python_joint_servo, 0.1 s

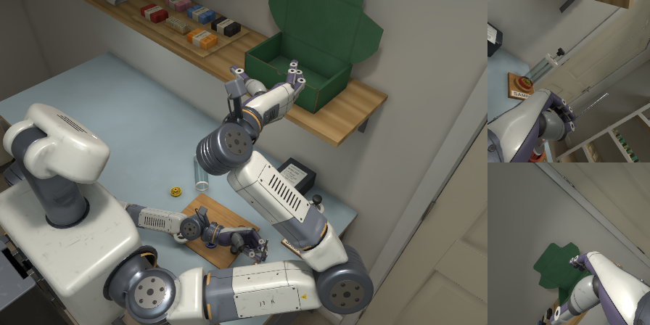R joints 100 45 -34 128 -126 93 -37, 452 -140 716, 63 78 0, 78 -63 -2, 96, tips 15 -12 123, 21 106 124, 4 106 125, -13 107 122, -28 104 102. L joints 20 12 -62 97 66 -8 48, 398 -217 152, -26 -97 0, -97 26 0, 1, tips 15 -41 124, 21 -58 126, 4 -57 125, -10 -40 66, -21 -39 60. Torso joints 793. Camera -70 -534 1160, 52 43 -74, 67 -74 3
right.servo_j([1.749, 0.794, -0.602, 2.239, -2.201, 1.621, -0.648])
right.gripper.move(0.096)
right.move_thumb(0.015, -0.012, 0.123)
right.move_index(0.021, 0.106, 0.124)
right.move_middle(0.004, 0.106, 0.125)
right.move_ring(-0.013, 0.107, 0.122)
right.move_little(-0.028, 0.104, 0.102)
left.servo_j([0.354, 0.214, -1.087, 1.700, 1.151, -0.137, 0.841])
left.gripper.move(0.001)
left.move_thumb(0.015, -0.041, 0.124)
left.move_index(0.021, -0.058, 0.126)
left.move_middle(0.004, -0.057, 0.125)
left.move_ring(-0.010, -0.040, 0.066)
left.move_little(-0.021, -0.039, 0.060)
torso.move(0.793)

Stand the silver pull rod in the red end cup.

right.servo_j([1.751, 0.791, -0.603, 2.239, -2.203, 1.622, -0.647])
left.servo_j([0.375, 0.219, -1.134, 1.673, 1.175, -0.083, 0.831])
left.gripper.move(0.000)
left.move_thumb(0.015, -0.049, 0.121)
left.move_index(0.021, -0.054, 0.124)
left.move_middle(0.004, -0.052, 0.123)
left.move_little(-0.021, -0.039, 0.059)
